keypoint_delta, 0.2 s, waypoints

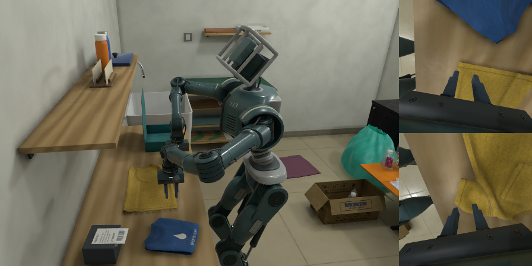R -110 793 1362, -1 100 -1, -99 -1 -13, 30. L -120 801 1096, 0 100 -1, -99 0 -13, 30. Base. Camera 866, 0 42 91, 100 0 0

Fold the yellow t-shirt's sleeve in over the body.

R507500499499499501499499500 L505501501501500500501499500 B500500500
